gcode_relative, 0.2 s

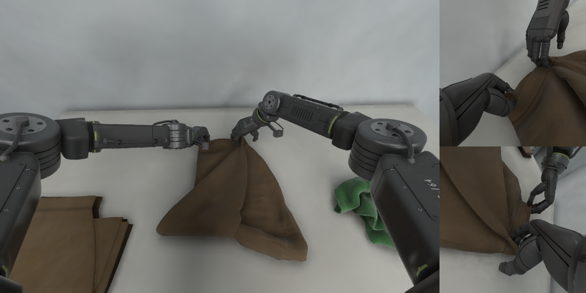R 638 -98 823, 21 -13 -97, -3 99 -13, 53, tips 12 9 104, 17 75 105, 3 73 105, -11 70 102, -23 72 92. L 615 52 821, 8 -20 -98, -96 25 -13, 0, tips 9 -43 100, 18 -49 105, 1 -51 106, -10 -44 103, -24 -45 92. Base. Head 0 49. Camera 133 0 1368, 66 0 -75, 0 -100 0

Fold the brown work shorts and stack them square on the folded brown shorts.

T1 G91 G1 X0.3 Y-1.7 Z-2.6 A3.2 B0.0 C0.8 S56.0
T1 M100 (thumb) 1.0 -1.2 0.0
T1 M100 (middle) 0.0 0.9 -0.1
T1 M100 (ring) 0.0 1.0 0.0
